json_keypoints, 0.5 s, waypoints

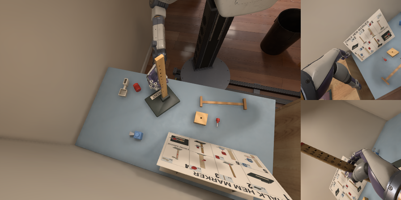R 369 -425 956, 85 42 32, 44 -90 -1, 25, tips 16 25 124, 24 65 125, 6 65 125, -10 43 56, -22 42 51. L 551 1 1140, 0 0 -100, -88 48 0, 96, tips 15 12 123, 21 -106 124, 4 -106 125, -13 -107 122, -28 -104 102. Base. Camera 677 -435 1576, -36 -8 -93, 12 98 -13
{"right": {"points": [266.4, -474.9, 917.9, 358.6, -404.7, 956.5, 378.4, -444.7, 956.0], "thumb": [15.7, 25.3, 124.3], "index": [23.8, 65.0, 125.3], "middle": [6.5, 65.1, 124.7], "ring": [-9.9, 42.9, 55.6], "little": [-21.8, 41.6, 50.7]}, "left": {"points": [550.5, 0.7, 1259.7, 499.7, 28.6, 1139.7, 601.4, -27.0, 1139.7], "thumb": [15.1, 12.0, 123.1], "index": [21.1, -105.7, 124.2], "middle": [4.0, -106.2, 125.3], "ring": [-12.5, -106.9, 121.6], "little": [-28.1, -104.4, 102.2]}, "base": [0.0, 0.0, 0.000]}

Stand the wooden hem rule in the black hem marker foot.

{"right": {"points": [265.1, -475.1, 896.1, 360.8, -411.4, 933.6, 374.0, -438.1, 933.3], "thumb": [17.3, 45.6, 118.0], "index": [22.6, 54.3, 122.1], "middle": [5.9, 56.4, 121.2], "ring": [-10.0, 43.2, 55.2], "little": [-20.7, 39.8, 52.3]}, "left": {"points": [550.7, 0.3, 1260.0, 499.9, 28.3, 1140.0, 601.6, -27.4, 1140.0]}, "base": [0.3, 0.7, 0.000]}
